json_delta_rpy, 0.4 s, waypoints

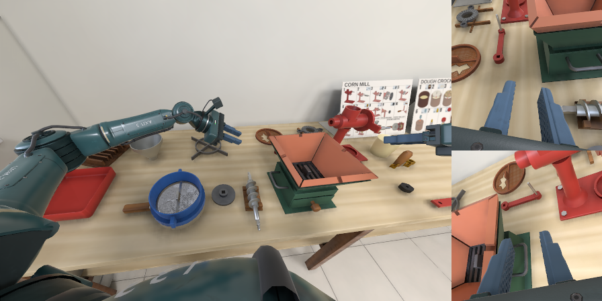R 577 -372 236, 57 55 -61, 46 -83 -31, 30. L 561 86 180, 32 -79 -52, -94 -19 -29, 27. Base. Head 14 40. Camera 112 20 498, 74 18 -64, 24 -97 0

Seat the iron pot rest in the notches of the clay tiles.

{"right": {"position": {"x": 0.0, "y": 0.2, "z": 0.1}}, "left": {"position": {"x": 38.9, "y": 90.4, "z": -28.8}, "rotation": {"roll": -1.2, "pitch": 8.5, "yaw": 24.8}}, "base": {"forward": 0.0, "left": 0.1, "turn_left": 0.0}}
